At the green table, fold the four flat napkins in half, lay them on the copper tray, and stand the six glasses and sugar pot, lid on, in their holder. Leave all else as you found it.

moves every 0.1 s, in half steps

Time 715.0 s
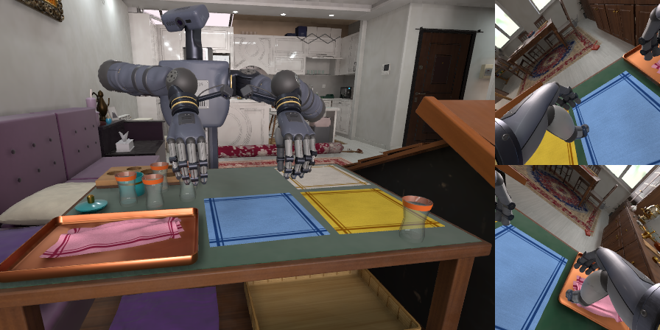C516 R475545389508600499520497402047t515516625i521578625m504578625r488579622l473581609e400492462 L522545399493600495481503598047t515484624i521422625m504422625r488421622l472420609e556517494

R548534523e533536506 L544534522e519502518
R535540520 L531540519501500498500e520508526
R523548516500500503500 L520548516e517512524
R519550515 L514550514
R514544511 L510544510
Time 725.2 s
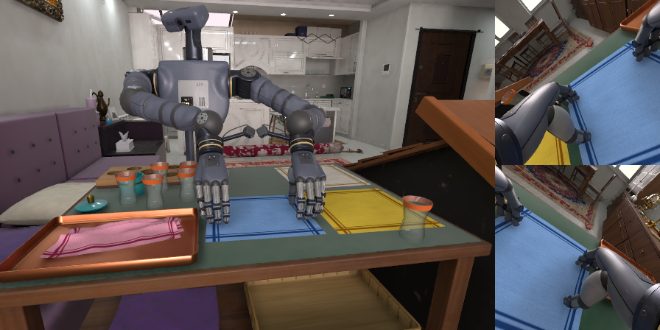C516 R484569397507600499511498401070t515505624i521589626m504590625r488590622l472592608e411510467 L529569402493600497488502599070t514496624i521411625m504411625r488410621l472409609e560525502

Rm501500500
Lt502500500
hold
L500516500
Rt500501501m500499501l500498501 Lt502499500i500502500m500501500r500501500l500501500
Rt500506500i500498500m500499500r500495500l500495501 Lt501494500i500504500m500502500r500506500l500506501
Rt500514500i500494500m500497500l500495501 Lt501485500i500508500m500504500
R501514498t501523498i500490500m500494499 L500518500t502478499i500510500m500506500r500506500l500504500
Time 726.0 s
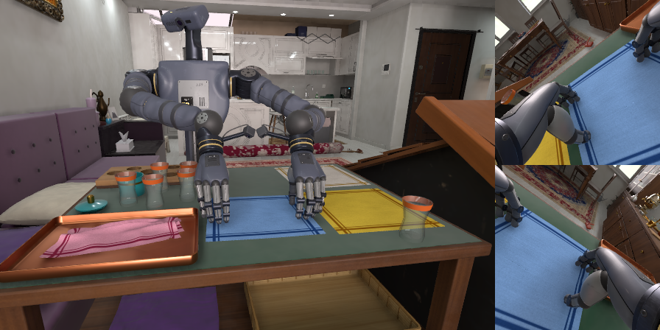C516 R484569397507600499511498401064t515508624i521585626m504589625r488585622l473584611e411510467 L529569402493600497488502599064t514494624i521417625m504412625r488416621l473415609e559526502

Rt502528497i500488500m500492500r500497500l500500499 Lt502482500i500507500m500506500r500504500l500503500
Rt502525496i500489499m500491499r500495500l499499498 Lt502484499i500505500m500506500r500505500l500504500
Rt499486501i500506500m500501501r500502500l499506498 L502516497t501490499i500503500m500505500r500506500l500506500
R501506496t499477502i500510500m499503501 L501506496500500500500t501492500i500501500r500505500l500505500
Rm499505502l500505499 Lt501494500i500502500m500505500r500505500l500505500
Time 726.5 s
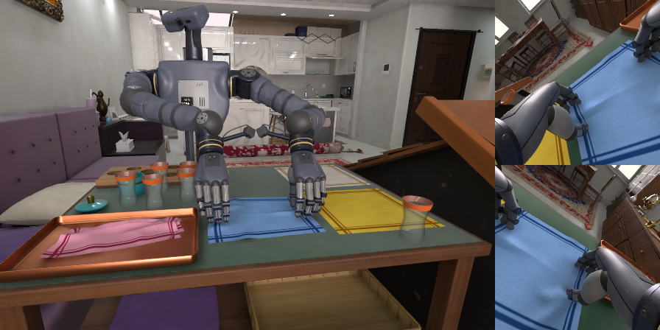C516 R484569396507600499511498401053t516516624i521584626m504584625r488586622l472588609e412510467 L529569402493600498488501599043t515480624i521424625m504419625r488423621l473422609e559525502

Rt499484500l500501500 Lt500496500i500503500m500505500r500505500l500504500
R500508503t499488500m500502500 Lt500496499m500504500l500504500
Rt499491500m500502500 Lt500495499i500504499m500504500r500504500l500504500
Li500503500r500503500
Lt500500501i500501500r500503500l500503500
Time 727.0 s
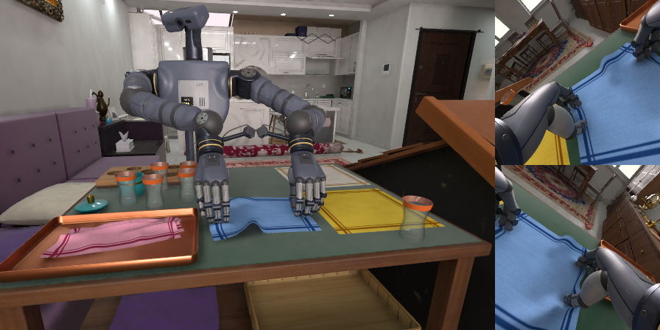C516 R484569396507600499511498401064t515506624i521585625m504585625r488586622l473588609e412510467 L529569401493600497489502599034t515475623i521428625m504424625r488429621l472427609e559525502

Lt500512501i500491500m500495500r500490500l500490500
Rt499496499 Lt500517501i500486500m500488500r500486500l500484500
Lt500519500r500487500
Rt499497500 Lt499516500m500494500r500492500
Rt499498500 Lt499512499m500499500
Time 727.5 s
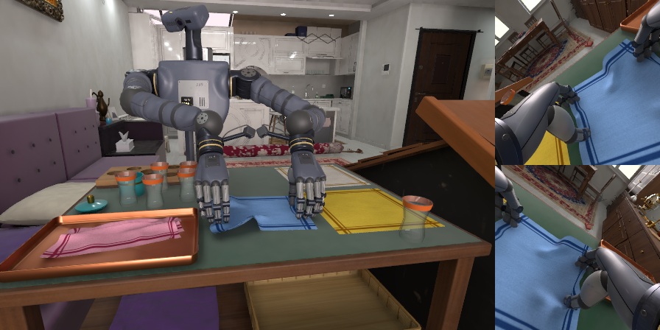C516 R484569396507600499511498401066t515505624i521585625m504586625r488586622l473588609e412510467 L529569402493600498488502599064t515493624i521415625m504414625r488415622l472412609e559525502

Rt499500500 Lt499508500m500501501
hold
Rt499500500 Lt500499501
Rt500501500m501500500 Lt500495500
Lt501494500
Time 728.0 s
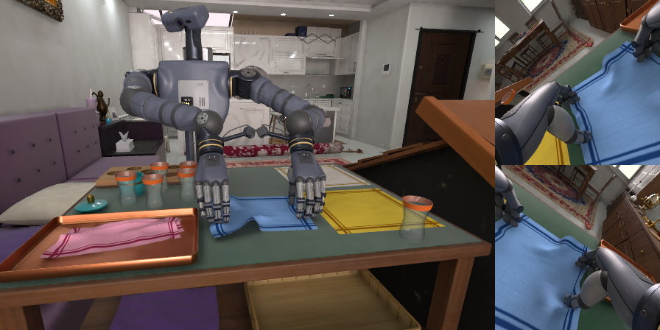C516 R484569396507600499511498401065t515505624i521585625m504586625r488586622l473588609e412510467 L529569402493600497488502599066t515496624i521415625m504414625r488414622l472412609e560525502

Rt500502501 Lt500495500
Lt500496500m499501500
Rt500503501m500500501
Lt500497500
Rt500503500m499500500
hold
Lm500502500
R498506499m500499500
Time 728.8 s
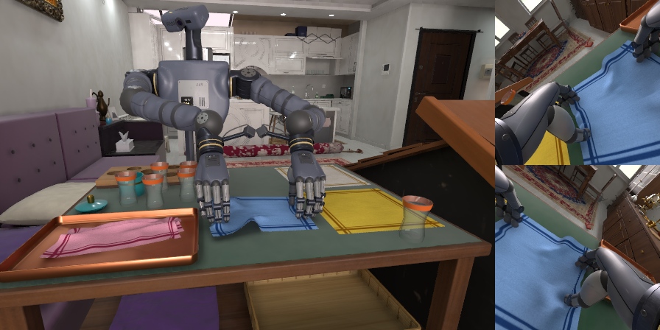C516 R484569397507600499511498401064t514507625i521585625m504586625r488586622l473588609e412510467 L529569402493600497489502599062t515492624i521415625m504414625r488414622l472412609e560525502

R498500499t501504499
R500496497
R501490498t500501500
R502492501t500498500
R500498500
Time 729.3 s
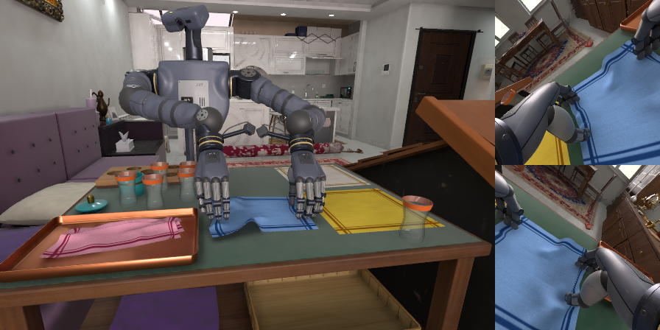C516 R484567397507600499511498401060t515510624i521585625m504585625r488586622l473588609e411509466 L529569402493600497488502599062t515492624i521415625m504414625r488414622l472412609e560525502

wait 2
Lt501498501m501502501r500501500l500501500
hold
L500508500
Lt500498500m500502500
L499510502t500496499i500503500r500506500l500506500
Lt500490499i500507500m500503499
Lt501483499i500510500m500506499r500506500
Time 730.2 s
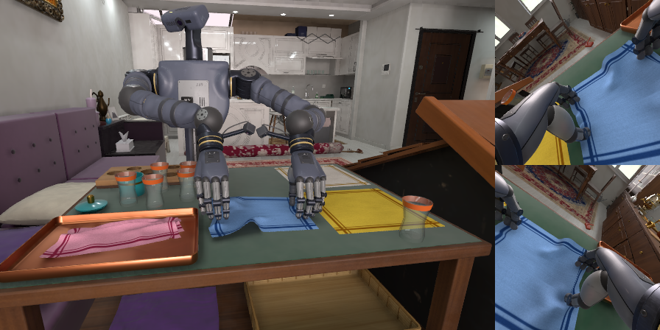C516 R484567397507600499511498401062t515508624i521585625m504585625r488586622l473588609e411509466 L529569402493600497488502599060t515490624i521416625m504415626r488418622l472417610e560525502

Lt500488499r500505500l500503500
Lt500492499m500505500r500505500l500505500
Li500503500m500505500r500507500l500507500
Lt500499500l500506500
Lt500501500i500499500m500502500r500502500l500501500
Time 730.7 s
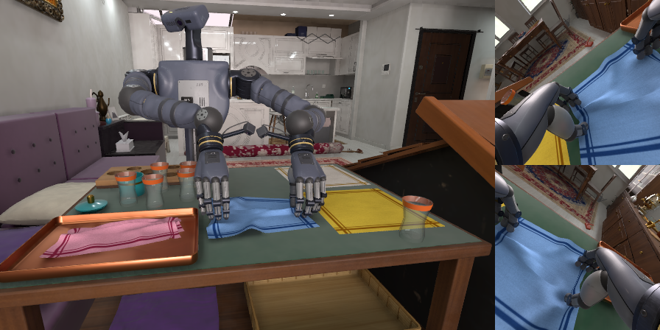C516 R484567396507600499511498401062t515508624i521585625m504585625r488586622l473588609e411509466 L529569402493600497488502599041t515480623i521426625m504422625r488427622l472425609e560525502

Lt500507501i500493501m500497501r500493500l500493501
L500506500t500512501i500488501m500491501r500486500l501488500
Lt500514501i500489500m500490501r500486500l501489500
Lt500513500m500490500
Lt500511500m499493500l500496499
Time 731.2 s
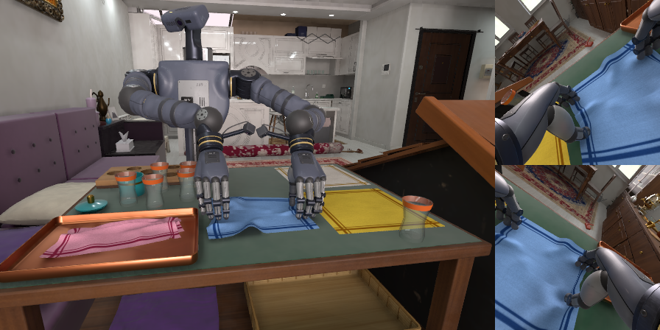C516 R484567397507600499511498401062t515508624i521585625m504585625r488586622l473588609e411509466 L529569402493600497488502599059t515489625i521415626m504416625r488414622l473413610e559525502

Lt500509500i500499500m499494500
hold
Lt499507499i500497500m500494500r500497500l499495498
Lt499506499i500496500m500494500r500496500l499494498
L500508500t500507499i500495500m500492500r500495500l499493498
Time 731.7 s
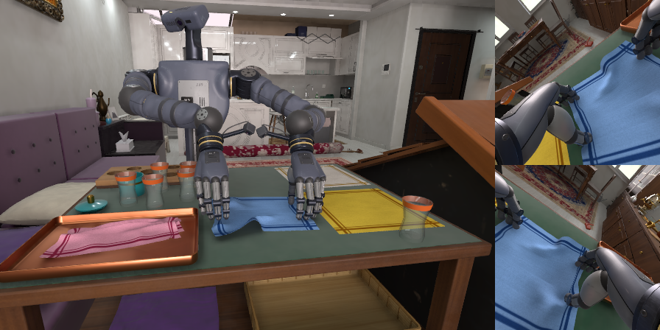C516 R484567397507600499511498401062t515508624i521585625m504585625r488586622l473588609e411509466 L529569402493600497488502599076t515501624i521411626m504409625r487410622l473412609e559525502

L500508500t500501500i500497500l499494498
Lt500500501i500496500m500490501r500495500l499493497
L500508500t500498501i500498500m500492501r500498500l500497499
Lt501502501i500495500m500489500r500495500l500495498
L501510498t501502500i500497500m500492500r500497500l500496498
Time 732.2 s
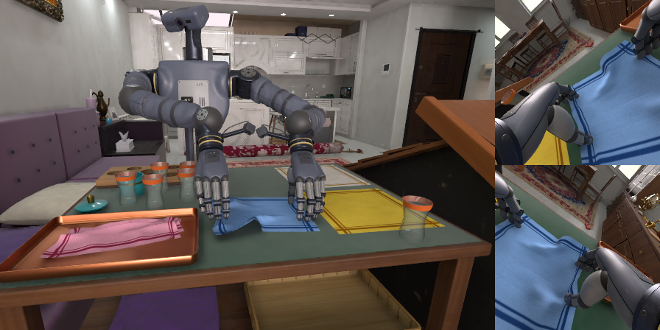C516 R484567397507600499511498401062t515508624i521585625m504585625r488586622l473588609e411509466 L529569402493600497488502599085t515503625i521405626m504400625r487404622l472404607e560526502

Lt501506499i500494500m501491499r500494500l500495498
Lt500507499m500501500
Lt500509498i500495499m500499500r500495500l499495497
Li500499500m500502501r500498500l500497499
Lt500510496i500496499m500498500r500495500l500496498
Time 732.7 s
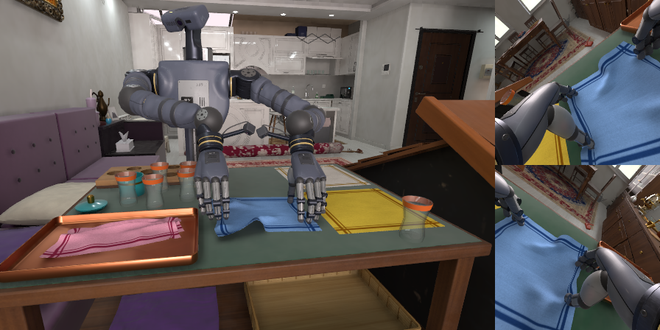C516 R484567397507600499511498401062t515508624i521585625m504585625r488586622l473588609e411509466 L529569401493600497488502599096t515511623i521397625m504394625r487397622l472398604e559526502

Ll500498499
Lt500503498l500498499
L500510500t500498501
Lt500496502m500499501
hold
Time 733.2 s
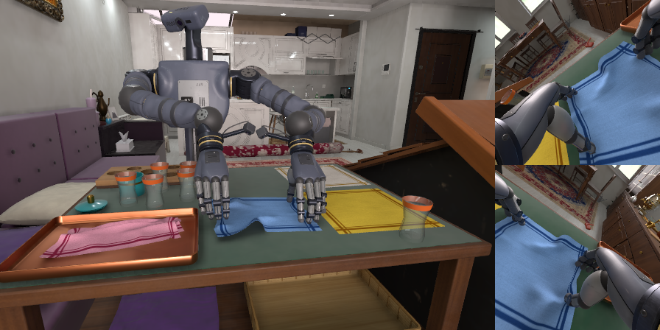C516 R484567397507600499511498401062t515508624i521585625m504585625r488586622l473588609e411509466 L529570402493600496488503599096t515515622i521395624m504393625r487393622l472395602e560526503

hold
Lt500498501
hold
Lt500498501
hold
Lt500498501
L500510500
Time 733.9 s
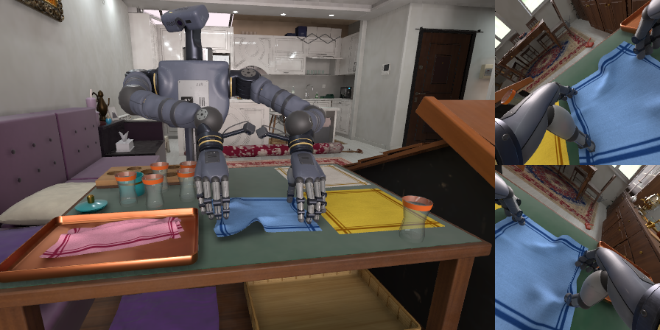C516 R484567397507600499511498401062t515508624i521585625m504585625r488586622l473588609e411509466 L529570402493600496488503599096t515513623i521395624m504393625r487393622l472395602e560526503

Lm501500500
Lt500498501m501500500
Lm500501500
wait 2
Lt499497501
R502502497 L500508500
